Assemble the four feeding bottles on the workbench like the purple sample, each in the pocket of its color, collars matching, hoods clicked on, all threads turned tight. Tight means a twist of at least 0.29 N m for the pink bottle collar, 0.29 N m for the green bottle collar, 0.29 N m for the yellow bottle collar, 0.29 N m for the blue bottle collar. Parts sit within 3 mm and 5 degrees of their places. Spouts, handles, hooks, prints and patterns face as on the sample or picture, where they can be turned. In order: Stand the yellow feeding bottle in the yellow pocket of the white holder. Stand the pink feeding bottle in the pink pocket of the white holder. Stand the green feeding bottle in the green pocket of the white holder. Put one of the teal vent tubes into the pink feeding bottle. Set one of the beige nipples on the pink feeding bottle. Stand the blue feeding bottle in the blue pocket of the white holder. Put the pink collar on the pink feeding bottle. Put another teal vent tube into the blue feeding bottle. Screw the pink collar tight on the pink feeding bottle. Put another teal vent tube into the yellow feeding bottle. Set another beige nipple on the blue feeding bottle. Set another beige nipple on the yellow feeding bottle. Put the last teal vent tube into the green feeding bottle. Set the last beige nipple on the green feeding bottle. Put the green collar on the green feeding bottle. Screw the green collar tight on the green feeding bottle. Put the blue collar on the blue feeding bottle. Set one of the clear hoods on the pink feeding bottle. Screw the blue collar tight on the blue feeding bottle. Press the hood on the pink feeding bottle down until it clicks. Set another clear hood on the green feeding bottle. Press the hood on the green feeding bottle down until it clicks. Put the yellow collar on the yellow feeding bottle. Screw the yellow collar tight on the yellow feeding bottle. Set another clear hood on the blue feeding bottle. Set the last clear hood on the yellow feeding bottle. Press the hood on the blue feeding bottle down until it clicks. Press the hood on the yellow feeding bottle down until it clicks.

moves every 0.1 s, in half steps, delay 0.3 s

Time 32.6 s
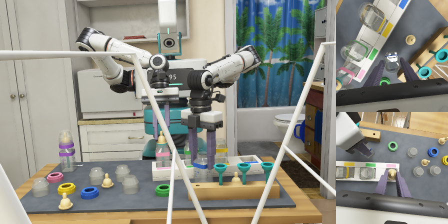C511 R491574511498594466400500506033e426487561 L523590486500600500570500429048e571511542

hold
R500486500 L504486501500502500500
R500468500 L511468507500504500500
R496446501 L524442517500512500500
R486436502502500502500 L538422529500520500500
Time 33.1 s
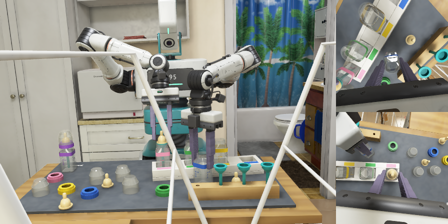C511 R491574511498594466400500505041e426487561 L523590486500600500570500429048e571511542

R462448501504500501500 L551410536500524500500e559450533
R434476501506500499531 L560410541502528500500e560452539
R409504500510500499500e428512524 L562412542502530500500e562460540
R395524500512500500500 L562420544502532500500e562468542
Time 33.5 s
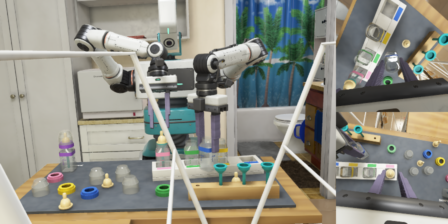C511 R489562511498594467400500505041e424484563 L529576491500600499562499421048e579505545

R391536502512500500500 L571448549502536500500e568482543
R389542503512500500500 L578482554502538500500
R391544500512500500500 L575524551502536500500
R393544502512500500500 L567558546502532498500
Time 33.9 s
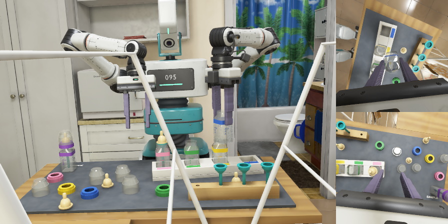C511 R465565511499597475400500505072e404489570 L545558501499600499538500407048e597495557

R391544500510500501500 L558578539502528498500
R391544500510500501500e452536531 L549580532502522500500e550536528
R391544500512502500500 L533562524500516500500
R393544502512502500500e459548524 L520538515500510500500
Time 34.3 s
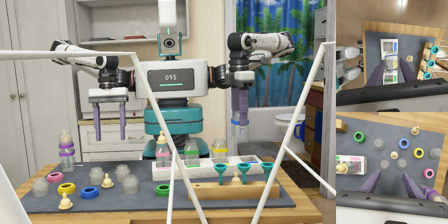C511 R444574512500598483400501505072e393496575 L559565511500600500516500401048e610499563

R391546502510500501500e464548521 L509516507
R391544500510500501500e472540520
R399540501510500501500e481532513
R409536502510500501500e489522508
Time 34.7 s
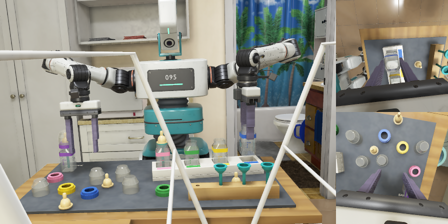C511 R420584512500600491400501505072e382506581 L565577515500600500505500400048e619506568

R434526501506500501500
R460516499502500502500
R482508498 L500500500
hold
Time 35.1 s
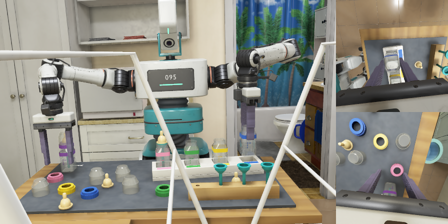C511 R399592512501600499400501505072e378513584 L565577515500600500505500400048e619506568

hold
hold
hold
R502510500 L500510500
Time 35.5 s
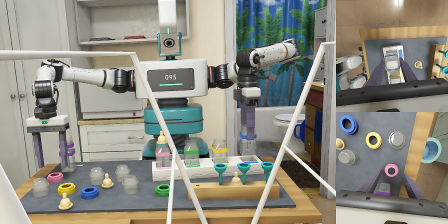C511 R395594512500600500400500505072e377514584 L565577515500600500506500400048e619506568

R502524500 L498522498
R502540500502500500500 L498536498
R502548500 L500542500
R502540500 L500534500
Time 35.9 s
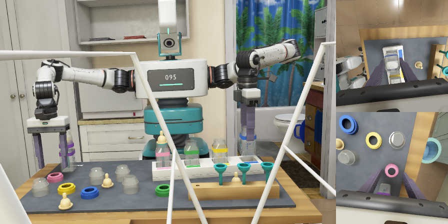C511 R396595512500600499400500505072e377515584 L565579515500600500506500400048e619506568

R500526500498500500477 L500522500
R500512500 L500510500
R500506500500500500500 L500506500500500500514
hold
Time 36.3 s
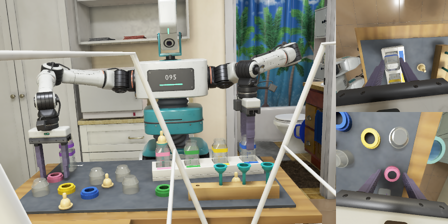C511 R396604512500600500400500505072e378518582 L565586515500600500505500400048e619509567

L500502500
hold
hold
hold
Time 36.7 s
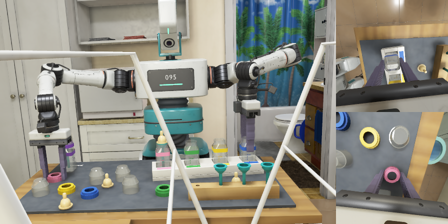C511 R396605512500600500400500505052e378518582 L565588515500600500505500400048e619510567

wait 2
R506488499500496500500 L500486500
R518474500500488500500 L500470500
R544460500500472500500 L502446500e497476508
R570454499500454500500 L499432494500498500500
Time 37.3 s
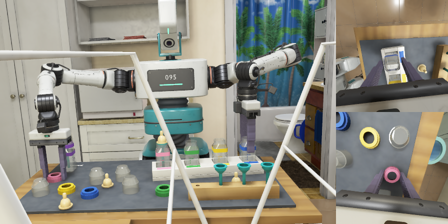C511 R396604512500600500400500504052e378518582 L565587515500600500505500400062e619510567

R588450496500442500500 L493440479501492504500
R596452497502436500500 L486460457499486508494
R602452497502434500500 L481480430498476512500
R603452499500434498500 L474494409496466517500e463502463
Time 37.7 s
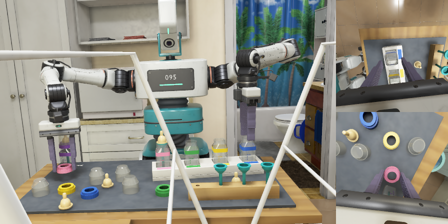C511 R410595512500600500404500472052e380514579 L565574513499600500508500400062e618505567

R601450499500434498500 L471504399494462519500e458506459
R602450497502434500500 L468508395492460519500e456512459
R602452497502434500500 L468510393490460519500e457518461
R602452497500434498500 L470510393488460518500e457520463
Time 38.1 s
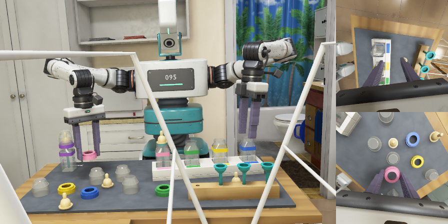C511 R430585511500600500425500434052e386510574 L560571498489599498527501404056e612505562

R601450499500434498500 L471508401488462516500e457520467
R601450499500432500500 L474506413488468514500e460518471
R602452497500432498500 L481506436489476510500
R600454497500434498500 L489504459493484505500
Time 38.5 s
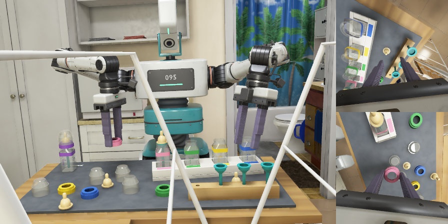C511 R455573511500600500474500404052e402503563 L552573472477596485557501418056e599510551

R597462499500438500500 L495502480
R589474498500442500500
R566492497500456498500e552496485
R540504497500474498500
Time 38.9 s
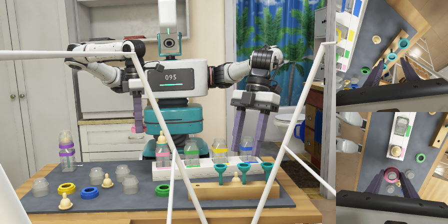C511 R477563510500600500524500403052e418500555 L550574463475594478567500426056e594512548

R516504498498488498500
hold
R500500500500500500500
hold
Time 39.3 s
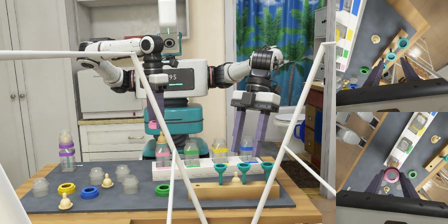C511 R487562510500600500545500411052e426500553 L550574462475594477567500426056e594512548

hold
R507512505 L498508500
R515524508 L498520500
R517538506 L498532500
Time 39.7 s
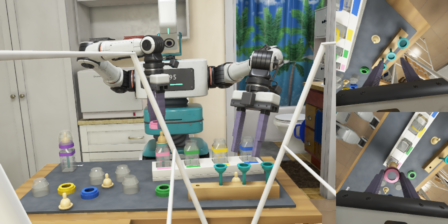C511 R488562510500600500546500411052e426500553 L550574462475594477567500426056e594512548

R511546505 L500536498
R504542503 L500530500
R502530500 L500520500
R500518500 L500510500
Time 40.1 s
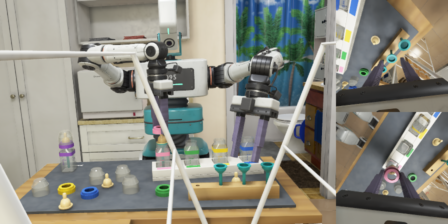C511 R490568511500600500546500411052e427502552 L549579463475594477567500426056e595514547

R500512502500494500500 L500504500500500500478
R500508500500462500500
R500508500500426500500 L500502500
R500508500500402500500 L500502500
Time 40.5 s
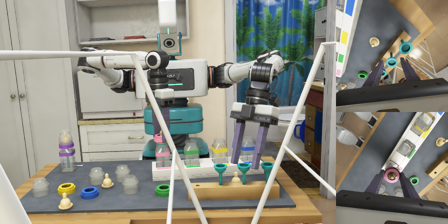C511 R491575511500600500547500412052e427505551 L549583462475594477567500426056e595516547

R500508500500390500500e497514496
R500508498500386500500e499512496
R502506500500386500500 L500502500500500500497
R502502500500386500500
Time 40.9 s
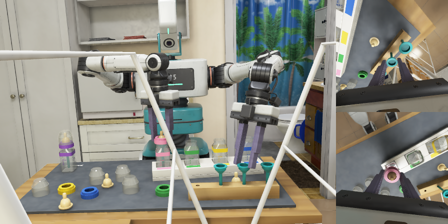C511 R491576511500600500588500452052e426508550 L549583462475594477567500426037e595516547

R500502500500386500500
R500500498500394500500
R500502500500410500500
R500504500500448500500
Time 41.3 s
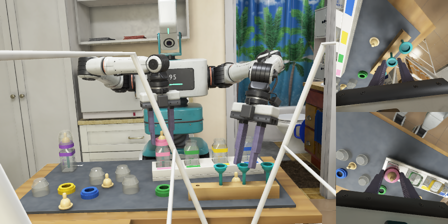C511 R491577511500600500593500536052e426512549 L549583462475594477567500426037e595516547

R500506500500482500500
R500506500
hold
hold
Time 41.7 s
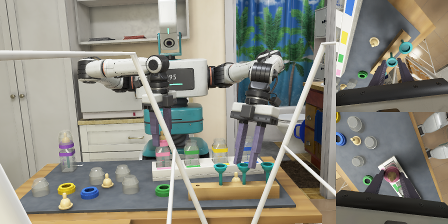C511 R491578511500600500562500579052e426515548 L549583462475594477567500426037e595516547

R500504500500540500505e500490502 L500488500
R500504500500580500500 L500470500
R500504500500600500500 L500444502
R500504500500610500500 L501428510500498500500e499462510
R500504500500616500500 L510430531500490500500e526454527
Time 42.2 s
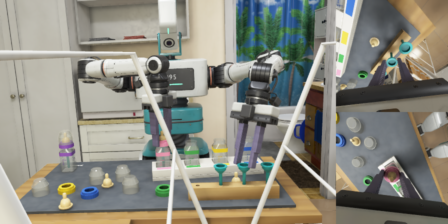C511 R491578511500600500576500565052e426513548 L549581463475594477567500426037e595515547

R500504500500618500500 L518442556500484500500e552456546
R500504500500616500500 L527452579500478502500e568458558
R500504500500616500500 L530458593502474500500
R500504500500618500500e503482506 L531458599502472500500
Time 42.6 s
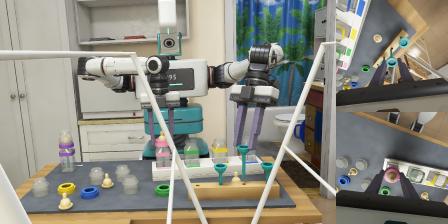C511 R491578511500600500600500500052e426511549 L550569466476594476569500428037e597508550

R500504500500618500500 L529458601502472500500
R500504500500616500500 L531458601502472500500
R498504500500616500500 L531460599502472500500e548488570
R498504500500616500500 L528472593502472502500e541494565
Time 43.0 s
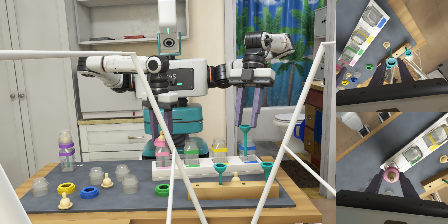C511 R491578511500600500555500417052e427507550 L557557488481594471583499445037e616499569

R500504500500616500500 L527486583504476499500
R500504500500616500500e509476507 L520504558504484499500
R500504500500616500500 L510514531502490500500
R500504500500616500500 L504512514
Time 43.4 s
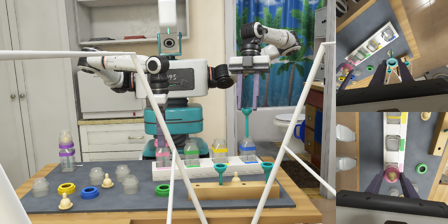C511 R491578511500600500472500404052e428504551 L563550509487594467593500463037e626499584

R500504500500614500500
R500504500500614500500e513476510
R500504502500614500500
R500504502500616500500
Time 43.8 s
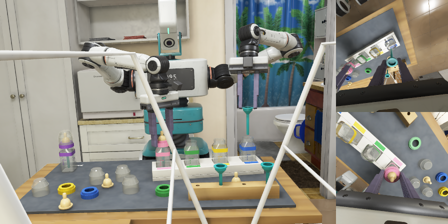C511 R491578511500600500408500460052e429499553 L566552515490594467595500469037e628501586

R500504500502616500500
R500504500502614500500
R500504500500614502500
R500504500500614502500e524470515
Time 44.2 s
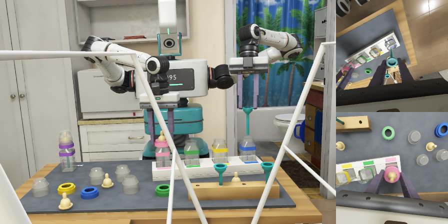C511 R491579511500600500411500545052e432494555 L566552515490594468595500469037e628501586

R500504500500612500500
R500504500500606500500
R500504500500590500500
R500504500500554500500
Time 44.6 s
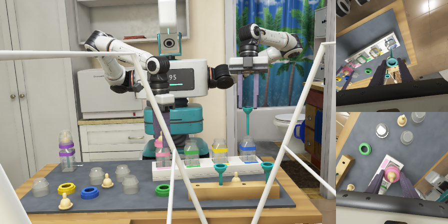C511 R491579511500600500476500597052e437488558 L566552515490594468595500469037e628501586

hold
hold
hold
R500500500500500500500
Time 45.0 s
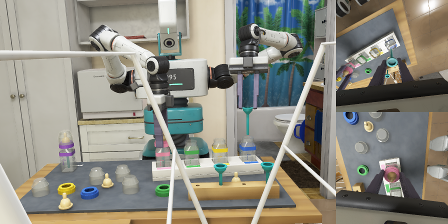C511 R491579511500600500528500596052e439485560 L566552515490594468595500469037e628501586

hold
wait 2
R500502500500498500511 L498510498
R500504500500490500500 L495524495
R500502500500458500500 L497544496
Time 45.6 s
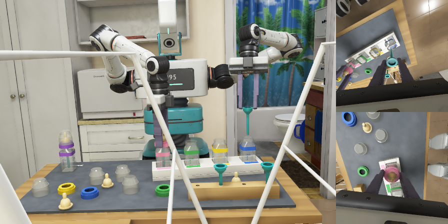C511 R491579511500600500530500595052e439485560 L566552515490594468595500469037e628501586

R500502500500424500500 L500558498
R500500500500400500500 L500564500
R500498500500390500500 L500564500
R500498500500386500500 L500560500e506514499
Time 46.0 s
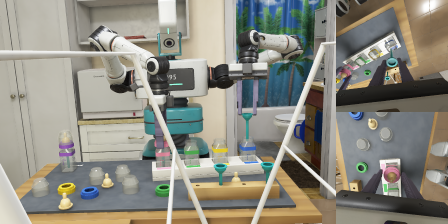C511 R491579511500600500508500600063e439486559 L565559514490594468595500469037e628502585

R500500500500384500500 L500554500
R500500500500384500500 L500538500
R500500500500386500500 L500524500
R500500500500386500500 L500512500e504514497
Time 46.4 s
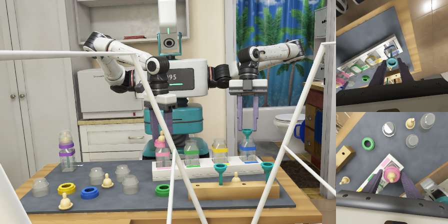C511 R491579511500600500431500573063e434492556 L565572514490594468595500469037e630507584

R500500500500384500500e489518493 L500508502500500500515e504518497
R500500500500384500500 L500508500
R500502500500384500500
R500502498500386500500
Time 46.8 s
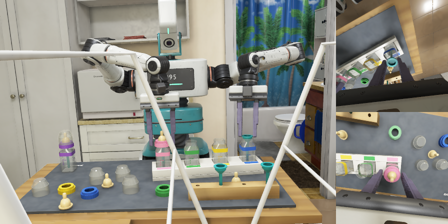C511 R491579512500600500401500483063e430498553 L565576515490594467595500469037e631510584

R500502498500386500500
R500500500500384500500e495516495
R500498502500384500500
R500500500502384500500
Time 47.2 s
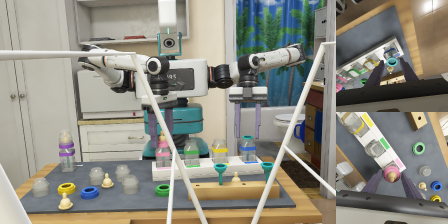C511 R491579511500600500441500419063e428502552 L565578514490594468595500469052e631510583

R500502500502384500500 L500498500
R500500500500386500500 L500486498
R500500500500386500500e499512496 L497470494
R500500500500384500500 L487464481500502500500
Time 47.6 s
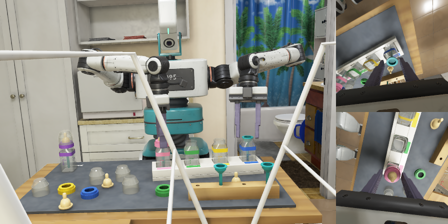C511 R491579511500600500525500403063e427506550 L565577514490594467595500469052e631510583

R502500500500384500500 L475468461500506500505
R500500500500384500500 L459484433500510500500
R500502500500384500500e498510498 L446502412500514500500
R498502498500386500500 L439510401500514500500e429482421
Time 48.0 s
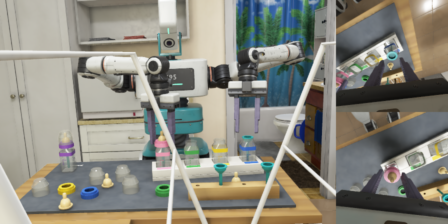C511 R491579511500600500595500467063e426511549 L562570510489594468594500467052e627507580

R500500500500388500500 L436510399500514500500e423490423
R500500500500394500500 L436510397498516500500e420504426
R500500500500408500485 L438512399498516500500e416516430
R500500500500446500500 L441512403498514500500e413522437
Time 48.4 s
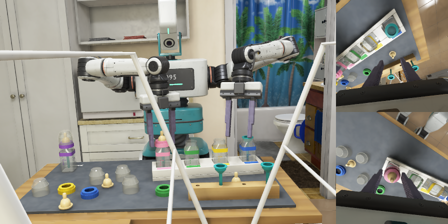C511 R491579511500600500586500551063e426513548 L549571489486594470591500458057e612503563

R500500500500482500500 L446510412498512500500e414526447
R500500500500496500500 L461506435496508501500e434522462
L476504459496506501500e459514479
L489502481
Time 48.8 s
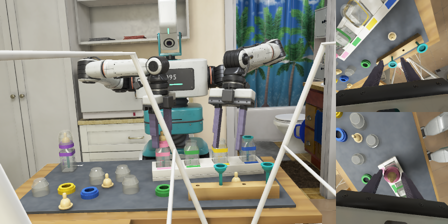C511 R491579511500600500556500583059e426515548 L538574471483594472586500449057e597506551

hold
hold
hold
hold
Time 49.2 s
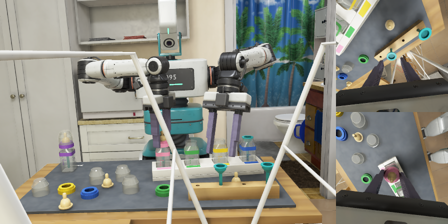C511 R491579511500600500555500583053e426515548 L533574463481594472584500445057e587509545

R500500500500538500500 L500508498
R500500500500576500500 L500520498
R500500500500596500500 L500532500
R500500500500604500500 L500538500
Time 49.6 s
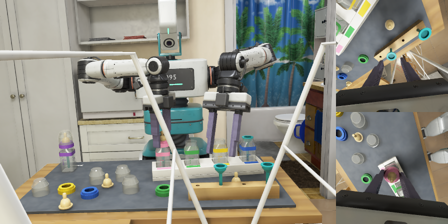C511 R491579511500600500559500581053e426515548 L533574463481594471584500446057e587509546

R500500500500608500500e503482504 L500530500
R500500498500610500500 L500518500
R500500500500610500500 L502510500
R500500500500610500500 L502506500500500500477
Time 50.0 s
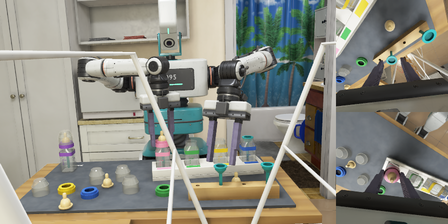C511 R491579512500600500598500520053e426513548 L533581463481594471584500445057e587512545

R500500500500610500500
R500500500500610500500
R500500500500610500500e503480506
R500500500500608500500
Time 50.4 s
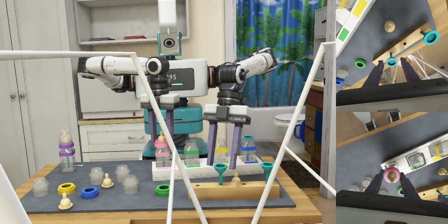C511 R491579511500600500581500441053e426510549 L533583463481594471584500445057e588513545

R500500500500608500500
R498500500500610502500
R498500500500610502500
R500500500500610502500e507480507 L500498500
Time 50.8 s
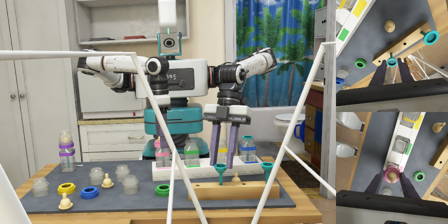C511 R491579511500600500511500401053e427507550 L533583463481594471584500445037e588513545

R500500500500610500500 L498488500
R500500500500610500500 L498472500
R500500500500610502500e511476509 L500448502
R500500502500608502500 L501430508500504500500
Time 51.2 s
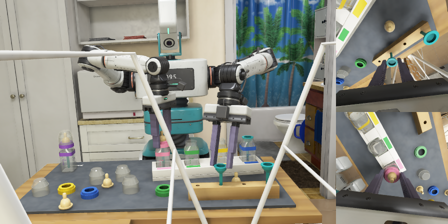C511 R491579511500600500426500433053e428502552 L533582463481594471584500445037e588513545

R500500502500608500500 L504430528500518500500
R500500502500610500500 L509442551502532500500e538472525
R500500500500610502500 L514452575502544500500e557476535
R500500500500610502500 L516456591500554500500e566486538
